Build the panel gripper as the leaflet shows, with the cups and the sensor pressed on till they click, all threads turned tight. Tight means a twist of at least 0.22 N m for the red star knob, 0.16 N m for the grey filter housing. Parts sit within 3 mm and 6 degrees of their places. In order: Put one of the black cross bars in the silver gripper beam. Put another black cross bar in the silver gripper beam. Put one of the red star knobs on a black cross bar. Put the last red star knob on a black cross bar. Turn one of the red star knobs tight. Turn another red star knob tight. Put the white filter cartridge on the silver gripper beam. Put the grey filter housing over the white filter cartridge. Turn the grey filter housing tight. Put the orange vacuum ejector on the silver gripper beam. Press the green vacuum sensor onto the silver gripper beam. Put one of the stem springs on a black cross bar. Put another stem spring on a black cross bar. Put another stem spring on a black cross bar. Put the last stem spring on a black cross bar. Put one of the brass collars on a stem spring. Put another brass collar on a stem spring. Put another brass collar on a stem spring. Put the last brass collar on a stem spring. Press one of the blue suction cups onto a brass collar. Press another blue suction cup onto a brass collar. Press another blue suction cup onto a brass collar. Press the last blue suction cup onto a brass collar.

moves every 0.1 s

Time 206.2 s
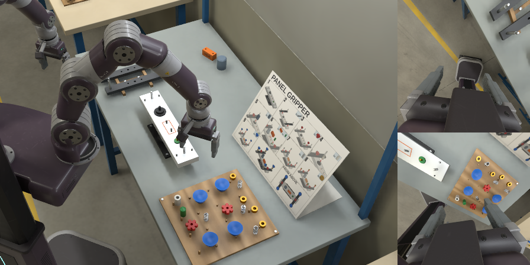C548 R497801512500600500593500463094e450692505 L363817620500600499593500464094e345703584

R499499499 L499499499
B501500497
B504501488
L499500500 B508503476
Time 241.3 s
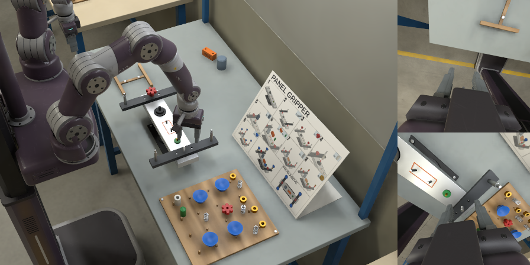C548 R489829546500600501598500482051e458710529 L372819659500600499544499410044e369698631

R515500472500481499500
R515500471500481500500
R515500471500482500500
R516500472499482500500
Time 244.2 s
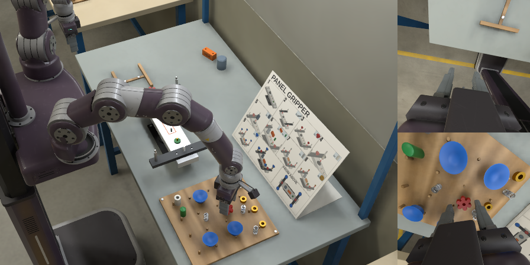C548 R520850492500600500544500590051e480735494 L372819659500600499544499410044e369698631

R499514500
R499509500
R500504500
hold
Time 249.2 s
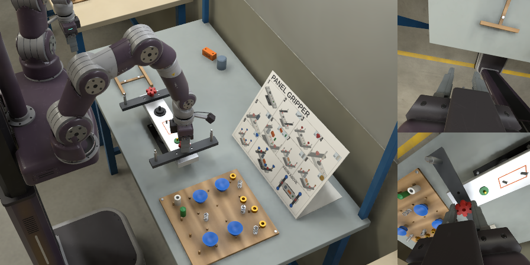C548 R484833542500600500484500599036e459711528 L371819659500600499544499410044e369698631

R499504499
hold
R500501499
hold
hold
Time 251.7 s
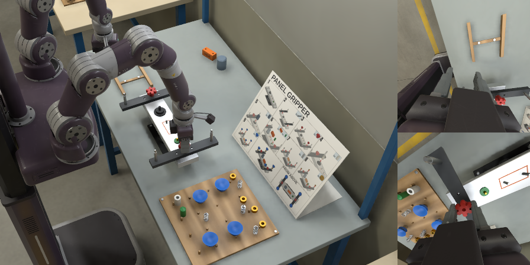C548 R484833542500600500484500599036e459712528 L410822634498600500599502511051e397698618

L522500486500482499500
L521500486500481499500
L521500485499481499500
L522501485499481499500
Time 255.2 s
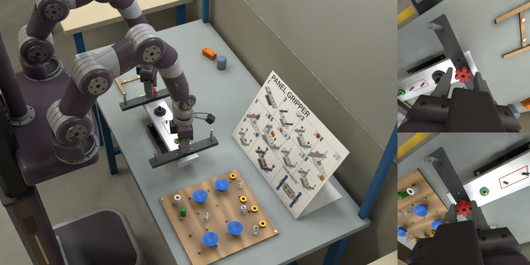C548 R484833542500600500484500599036e460711529 L451832609499600499516501599051e423712601

L499505499
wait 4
L500499499
hold
hold
L500500499
hold
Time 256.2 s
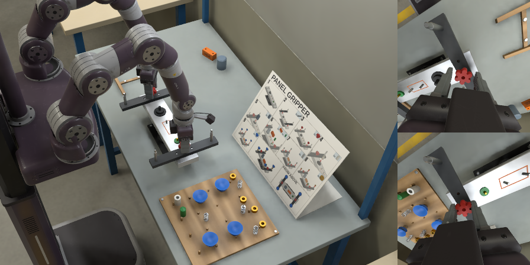C548 R484833542500600500484500599036e460711529 L451833609499600499516501599051e423713602

hold
L499499499500500500460
L499499499500500500460
L500499499500500500460
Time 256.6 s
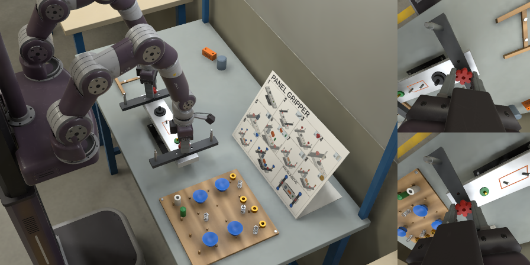C548 R484833542500600500484500599036e460711529 L451833609499600499516501599036e423713601

L500499499500500500490
R500501499501504499500 L500499499500504499490
R500502499501512499500 L500499499500511499490
R500502499500525500500 L500499499500524500500
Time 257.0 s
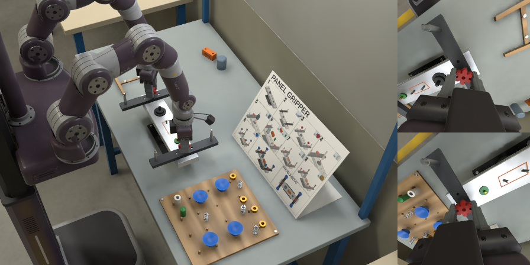C548 R484833542500600500489500599036e460711529 L451833609499600499521501598036e423713601

R500502499500540500500 L500499499500539500500
R500502499500549499500 L500499499500548499500
R500502499500553499500 L500499499500551500500
R500502499500554499500 L500499499500552500500
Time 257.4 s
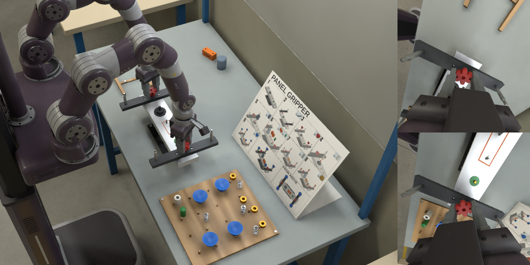C548 R484833542500600500556499583036e460711529 L451834609499600499579501561036e423713601

R500502499500553499500 L500499499500552499500
R500502499500553500500 L500499499500551499500
R500502499500554500500 L500499499500551500500
R500502499500553499500 L500499499499551500500
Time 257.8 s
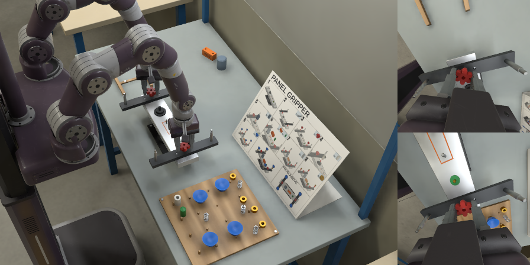C548 R484833542500600500599500517036e460711528 L451834609499600500599501488036e423713601

R500502499500553499500 L500499499499551500500
R500502499500554500500 L500499499499551500500
R500502499500554500500 L500499499499552500500
R500502499500553499500 L500499499499552500500
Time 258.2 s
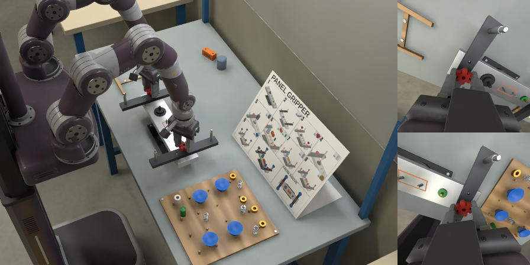C548 R484833542500600500586500450036e460712529 L451834609498600500570501428036e423713601

R500502499500553500500 L500499499499551500500
R500502499500553500500 L500499499499551500500
R500502499500553500500 L500499499499551500500
R500502499500554500500 L500499499499551500500
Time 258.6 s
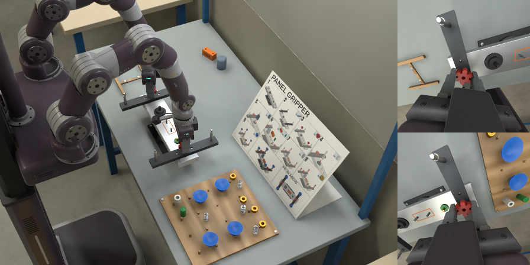C548 R484833542500600500525500403036e460712529 L451834609499600500499500400036e423713601

R500502499500554500500 L500499499499552500500
R500502499500553500500 L500499499499552500500
R500502499500553500500 L500499499499551500500
R500502499500554500500 L500499499499551501500
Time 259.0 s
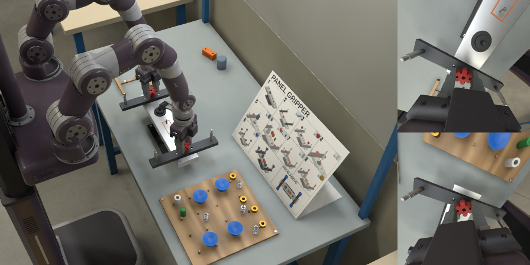C548 R484834542500600500440500420036e460712529 L451834609499600500423500437036e423713601

R500502499500554500500 L500499499500551501500
R500502499500553500500 L500499499500551501500
R500502499500553500500 L500499499500552501500
R500502499500554500500 L500499499500552500500
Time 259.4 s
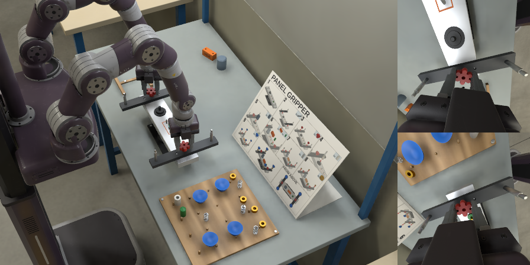C548 R484834542500600500401500488036e460712529 L451834609499600500400499509036e423713601

R500502499500554500500 L500499499500551500500
R500502499500553500500 L500499499500551501500
R500502499500553500500 L500499499500552500500
R500502499500542500500 L500499499500540500500
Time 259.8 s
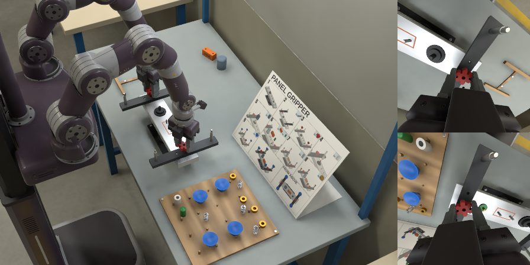C548 R484834542500600500422500562036e460712528 L451834609500600500436500577036e423713601

R500502499500520500500 L500499499500519500500
R500502499500505500500
hold
hold
R500499499
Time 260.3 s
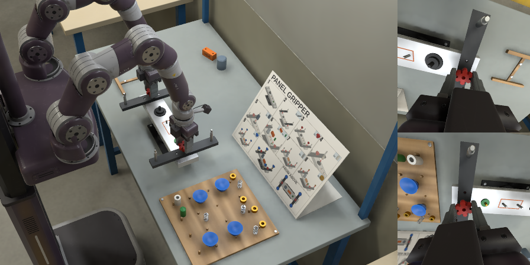C548 R484834542500600500434500575036e460712528 L451834609500600500450500586036e423713601

hold
hold
hold
R499499499
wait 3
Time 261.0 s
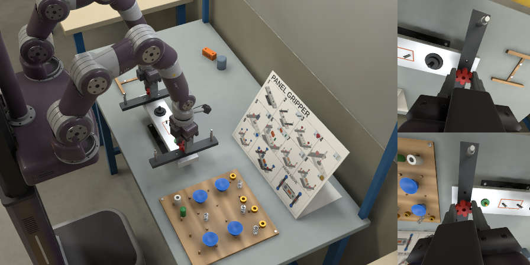C548 R484834542500600500434500575036e460712528 L451834609500600500449500586036e423713601

R499499499500500500519 L500499499500500500519
hold
hold
hold
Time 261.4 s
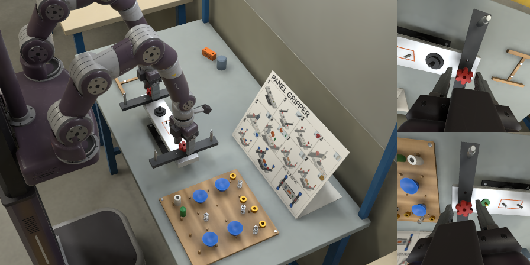C548 R484834542500600500434500575055e459712528 L451834609499600500450500586055e423713601

R499500500500498500500 L498500500500498500500
R499501500500492500500 L498500500500491500500
R500502500500482500500 L499499500500482500500
R500501499500467500500 L499499500500467500500
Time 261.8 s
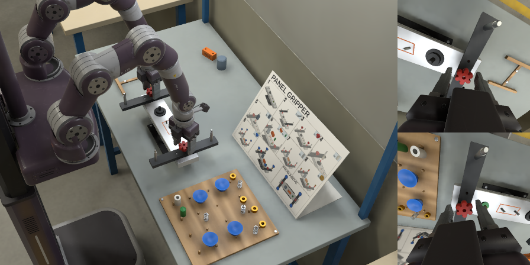C548 R484834542500600500424500565055e460712529 L451834609499600500438500578055e423713601

R499500499500454500500 L499499500500454500500
R499499500500449500500 L499499500500449500500
R499499500500449500500 L499499500500448500500
R499499500500449500500 L499500499500448500500
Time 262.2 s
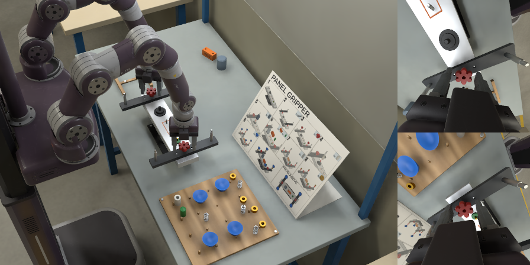C548 R484834542500600500401500489055e460712529 L451834609499600500400499507055e423713601

R499499499500448500500 L499500499500449501500
R499499499500448500500 L499499500500449501500
R499499500500448500500 L499499500500448500500
R499499500500448501500 L499499500501448500500
